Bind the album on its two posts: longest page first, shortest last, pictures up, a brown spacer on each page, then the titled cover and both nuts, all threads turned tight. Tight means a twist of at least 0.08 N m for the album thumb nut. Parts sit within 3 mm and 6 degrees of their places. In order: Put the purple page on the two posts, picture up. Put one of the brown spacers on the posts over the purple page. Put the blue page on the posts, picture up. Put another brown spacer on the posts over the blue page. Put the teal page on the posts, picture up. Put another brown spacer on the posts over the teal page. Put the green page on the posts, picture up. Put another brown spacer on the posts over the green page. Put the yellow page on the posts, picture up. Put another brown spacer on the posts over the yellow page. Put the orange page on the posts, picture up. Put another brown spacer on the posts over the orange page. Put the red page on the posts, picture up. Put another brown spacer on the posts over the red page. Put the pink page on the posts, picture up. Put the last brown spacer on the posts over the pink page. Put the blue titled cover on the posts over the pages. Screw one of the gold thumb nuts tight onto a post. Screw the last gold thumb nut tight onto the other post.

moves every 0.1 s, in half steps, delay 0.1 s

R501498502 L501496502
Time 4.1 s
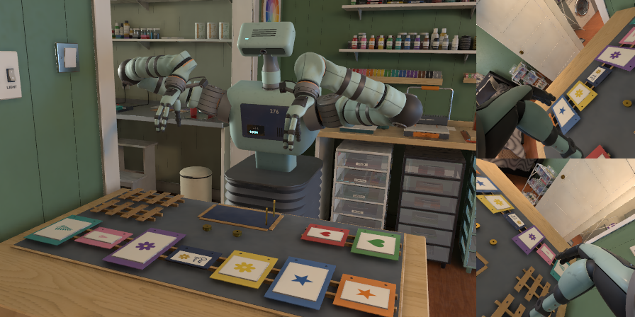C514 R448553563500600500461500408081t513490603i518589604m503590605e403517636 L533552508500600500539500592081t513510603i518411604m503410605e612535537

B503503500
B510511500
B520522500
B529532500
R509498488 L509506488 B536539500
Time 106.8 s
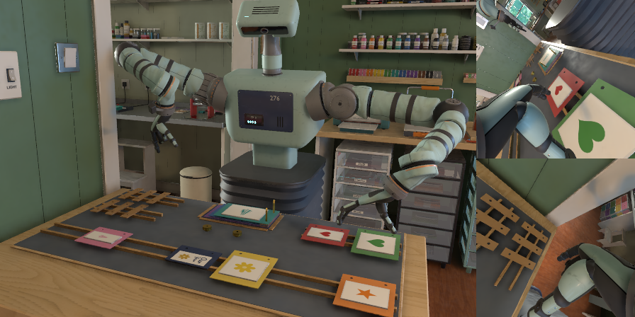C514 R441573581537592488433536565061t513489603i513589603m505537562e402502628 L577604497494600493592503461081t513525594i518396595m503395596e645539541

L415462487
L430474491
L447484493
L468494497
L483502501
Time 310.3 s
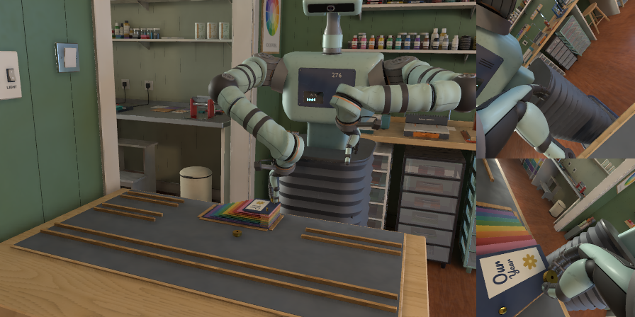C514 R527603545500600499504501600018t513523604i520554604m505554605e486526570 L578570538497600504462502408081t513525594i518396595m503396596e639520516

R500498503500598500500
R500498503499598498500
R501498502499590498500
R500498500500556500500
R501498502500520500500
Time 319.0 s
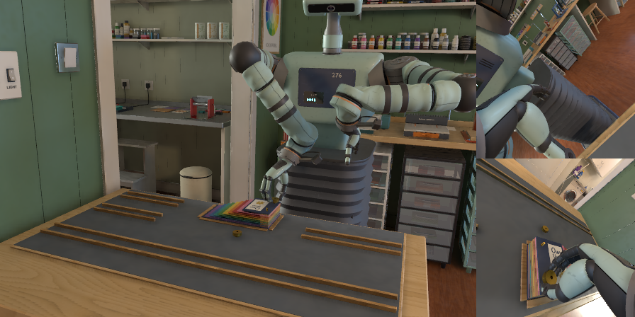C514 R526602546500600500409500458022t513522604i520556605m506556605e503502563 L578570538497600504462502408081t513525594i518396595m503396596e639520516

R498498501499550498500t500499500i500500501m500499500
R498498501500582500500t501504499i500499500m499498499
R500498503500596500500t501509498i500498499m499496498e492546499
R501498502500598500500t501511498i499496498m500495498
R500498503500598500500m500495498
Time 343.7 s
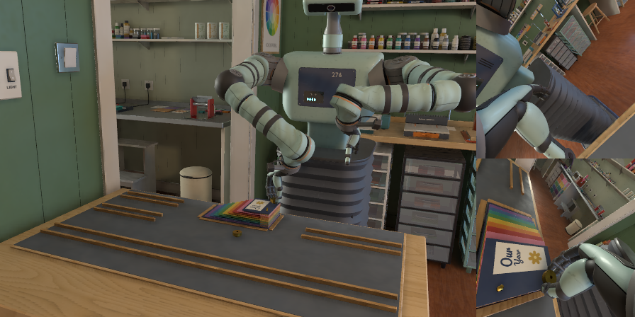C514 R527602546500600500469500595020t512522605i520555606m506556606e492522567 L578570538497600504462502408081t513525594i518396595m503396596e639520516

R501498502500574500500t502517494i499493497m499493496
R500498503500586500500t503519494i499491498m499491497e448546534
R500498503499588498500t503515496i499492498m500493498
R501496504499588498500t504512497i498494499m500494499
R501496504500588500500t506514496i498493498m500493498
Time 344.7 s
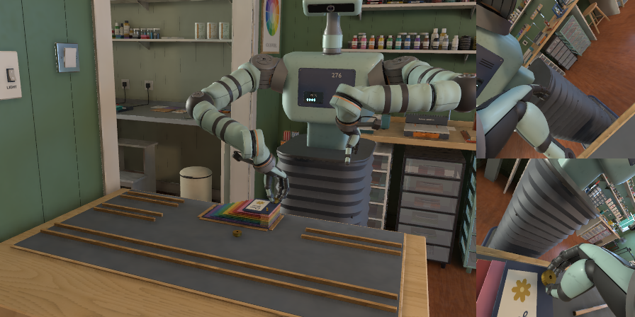C514 R527602545500600500586500552015t506526603i521554605m506554605e468541588 L578570538497600504462502408081t513525594i518396595m503396596e639520516

R500496503500500500500
Rt510513497i498493498m500495498
Rt504504499i499498499m500498499
Rt500499500i500501500m500501500
Rt500499500i500501500m500501500
Rt501498500i500502500m500502500
Rt501498500i500502500m500502500
Rt501496500i500504500m500504500
Rm500503500
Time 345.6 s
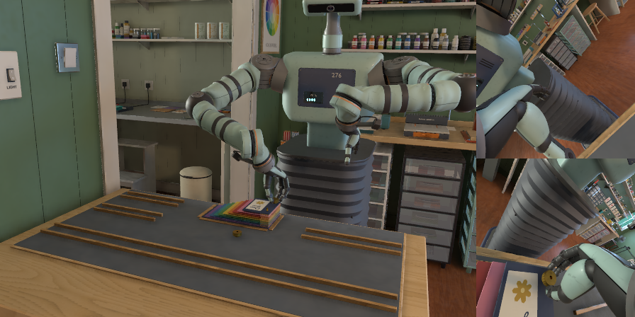C514 R526602545500600500586500552022t505523603i521557605m505557605e468540588 L578570538497600504462502408081t513525594i518396595m503396596e639520516

Rt502497500
Rt504498501i499501500m500501500
Rt505499501
Rt505499501
hold
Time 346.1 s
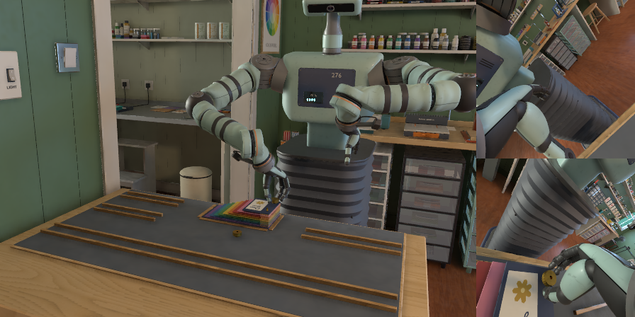C514 R526602545500600500586500552028t509519604i520560605m505560605e468540588 L578570538497600504462502408081t513525594i518396595m503396596e639520516

hold
Rt501496500i500505500m500505500
hold
hold
Rt500498500
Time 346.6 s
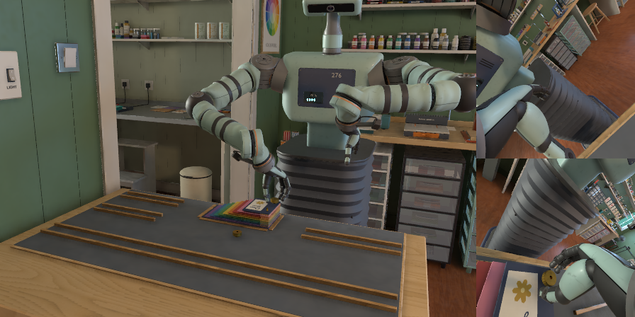C514 R526602545500600500586500552037t512515604i520565605m506565605e468540588 L578570538497600504462502408081t513525594i518396595m503396596e639520516

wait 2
R501494502
R501490502
R500484503
R501480504
R502480503
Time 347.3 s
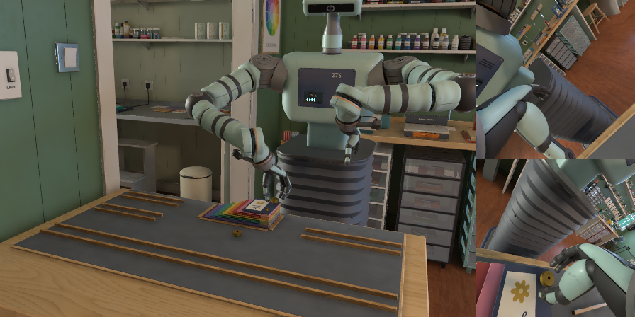C514 R526600545500600499586500552038t512514604i520565605m506565605e467539588 L578570538497600504462502408081t513525594i518396595m503396596e639520516

R501482502
R501486502
hold
hold
R498498501
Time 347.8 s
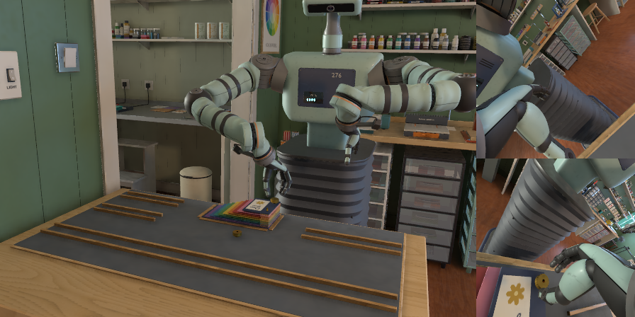C514 R527597545500600500586500552038t512514604i520565605m506565605e467538588 L578570538497600504462502408081t513525594i518396595m503396596e639520516

hold
R498498501500498500500
R499496498500494500500
R496496495500486500500
R492496493500476500500
R490498490500468500500
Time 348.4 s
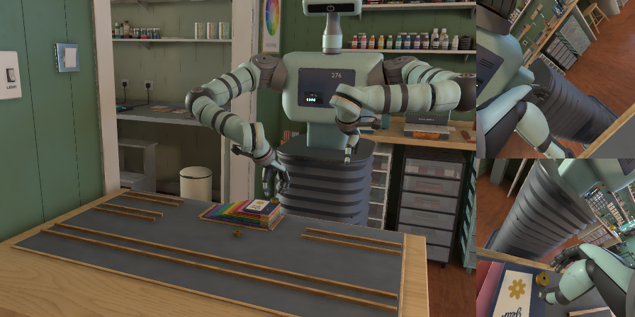C514 R525597544500600500579500561038t512514604i520565605m506565605e469536585 L578570538497600504462502408081t513525594i518396595m503396596e639520516

R489496486498464501500
R489496486498464501500
R487496487500464500500
R486496485500462500500
R486496485500462503500
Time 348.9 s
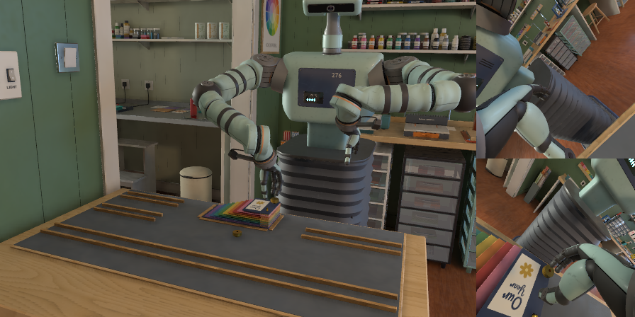C514 R522597540501600500554500584038t512514604i520565605m506565605e476530577 L578570538497600504462502408081t513525594i518396595m503396596e639520516

R487496487500462503500
R487496487500462500500
R487496487500462500500
R487496487498462501500
R486496485498462501500
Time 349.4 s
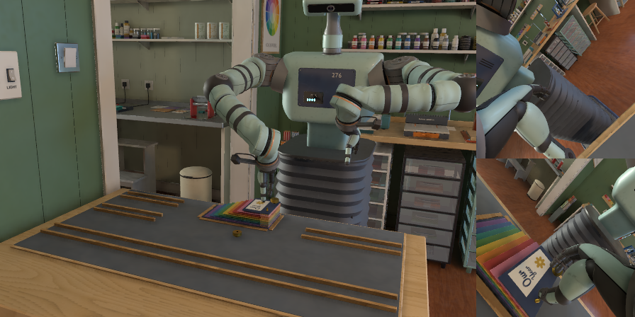C514 R518597535500600500520500598038t512514604i520565605m506565605e485524570 L578570538497600504462502408081t513525594i518396595m503396596e639520516

R487496487500462500500
R487496487500462500500
R486496485498462501500
R487496487498462501500
R486498488500462500500
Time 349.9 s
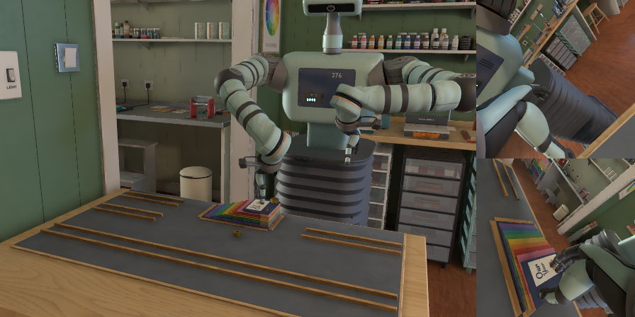C514 R515597531500600500484500599038t512514604i520565605m506565605e493520566 L578570538497600504462502408081t513525594i518396595m503396596e639520516

R486498488500462500500
R487496487498462501500
R486496485498462501500
R487496487500464500500
R487496487500464500500
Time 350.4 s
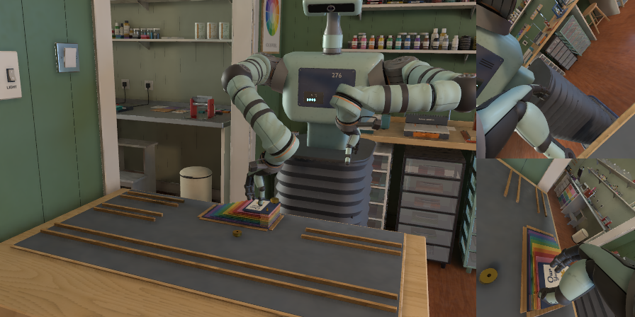C514 R511597526501600500450500587038t512514604i520565605m506565605e498517564 L578570538497600504462502408081t513525594i518396595m503396596e639520516

R486498488498462501500
R486500488498462501500
R485500487498462501500
R486502485500462500500
R487504487500462500500
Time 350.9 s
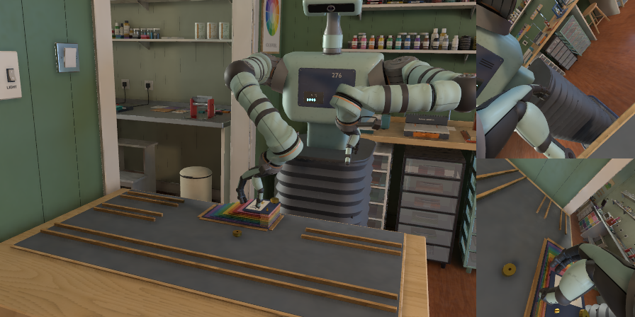C514 R508597522500600500425500566038t512514604i520565605m506565605e499515563 L578570538497600504462502408081t513525594i518396595m503396596e639520516

R487508487500462500500
R486508488500464500500
R485508487498464501500
R486508485498462501500e490508503
R487510487500462500500
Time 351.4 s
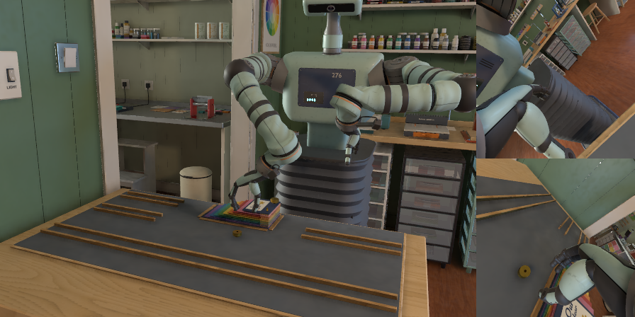C514 R504601517500600500405500532038t512514604i520565605m506565605e498514564 L578570538497600504462502408081t513525594i518396595m503396596e639521516

R486510488500462500500
R486510488497462500500
R487510487499464498500
R489510489500468500500
R490514490500474500500
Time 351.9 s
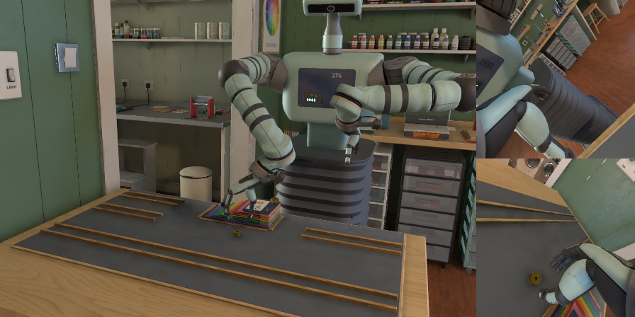C514 R500604513500600500400500498038t512514604i520565605m506565605e495515565 L578570538497600504462502408081t513525594i518396595m503396596e639521516

R494516495500482500500
R496512498498490501500
R498506501
R500502503499498498500
hold
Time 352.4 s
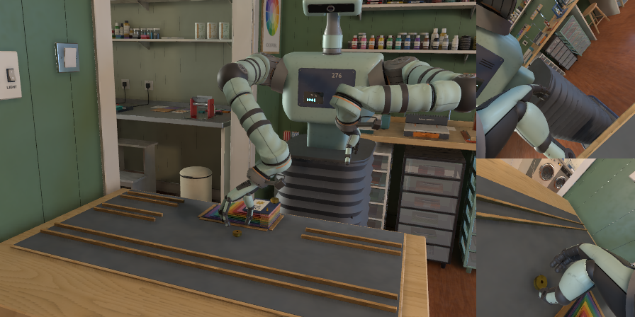C514 R499608512500600500401500488038t512514604i520565605m506565605e494517565 L578570538497600504462502408081t513525594i518396595m503396596e639521516

hold
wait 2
R498502501
R498508501
R500516503
R500522503
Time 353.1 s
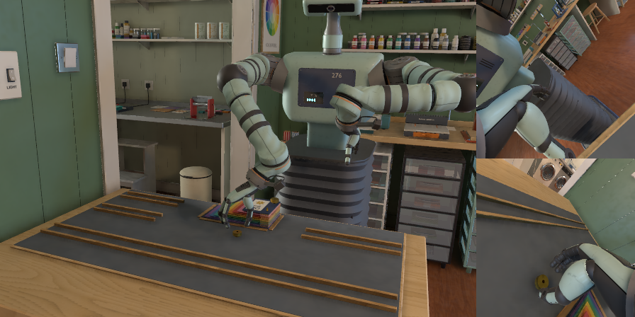C514 R499609512500600500401500488038t512514604i520565605m506565605e494518565 L578570538497600504462502408081t513525594i518396595m503396596e639521516

R500522503
R500516503
hold
hold
hold
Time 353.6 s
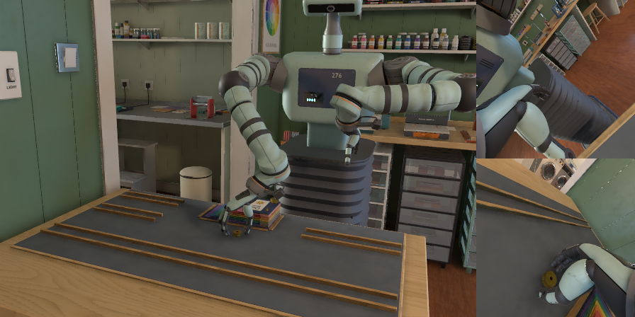C514 R499614512500600500401500488038t512514604i520565605m506565605e495522565 L578570538497600504462502408081t513525594i518396595m503396596e639521516

Rt500506500i500495500m500495500
Rt500512500i500489500m500489500
R500498503i500488500m500488500
Rt500503500i500498500m500499500
Rt501507498i499498499m500498499
Rt501511497i499497499m500497498
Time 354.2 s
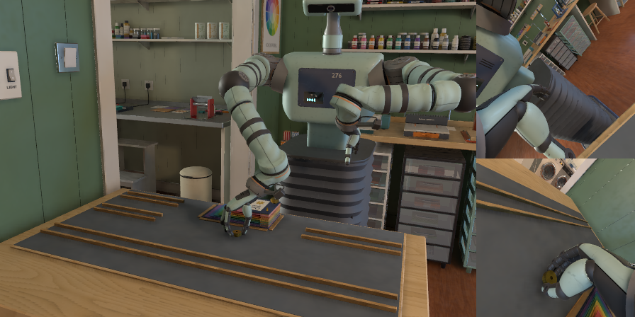C514 R499614512500600500401500488021t512522605i520555606m506556606e495522565 L578570538497600504462502408081t513525594i518396595m503396596e639521516

Ri499496499m500495498
Ri499495499m499494498
Rt500507498m499495499
Rt500506499i500496499m500496499
Ri500497499
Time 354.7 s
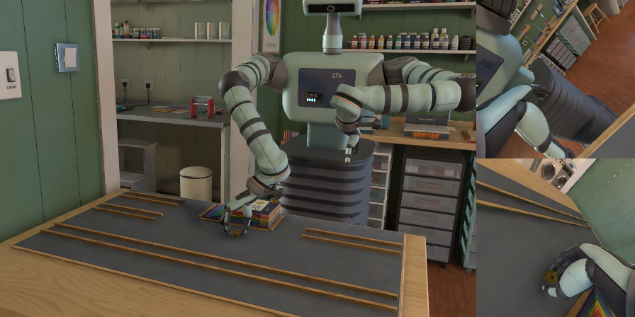C514 R499614512500600500401500488019t513524604i519556605m505556605e495522565 L578570538497600504462502408081t513525594i518396595m503396596e639521516

hold
R500492503
R500482503
R501464504
R506448508500498500500
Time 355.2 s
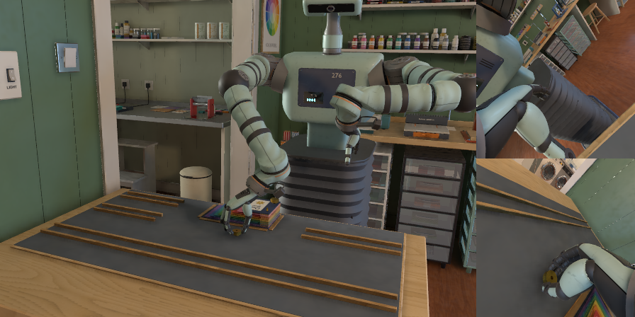C514 R499612512500600500401500488019t512524605i520555605m506556605e494519565 L578570538497600504462502408081t513525594i518396595m503396596e639521516

R518440517500492500500
R534438532501484502500
R551446544501476502500t501509498
R565458556500470500500t501510497i500496499m499495498
R568472556502470499500
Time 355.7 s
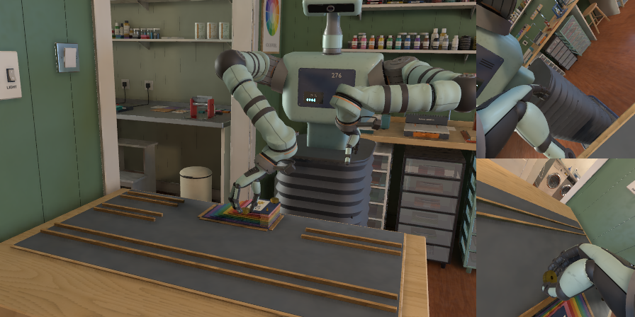C514 R508598520499600499404499474019t512524605i520555605m506556605e493503566 L578570538497600504462502408081t513525594i518396595m503396596e639521516

R559486551502474499500t501511497i499495499m500494498
R542496536500480500500m500494498e510496497
R523502520e503508498
R509504511502496499500t500508498i500496499m500495499e503508498
Rt500507499m500496499e502504499
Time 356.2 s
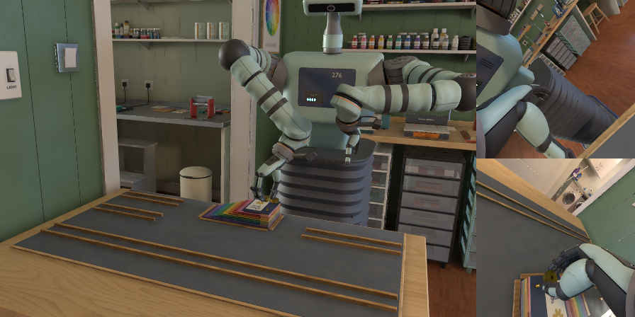C514 R520596529500600499410499457019t513524604i520555605m505556605e495501566 L578570538497600504462502408081t513525594i518396595m503396596e639521516

Ri500497499
Rt500507498
hold
R500500503
R500508503
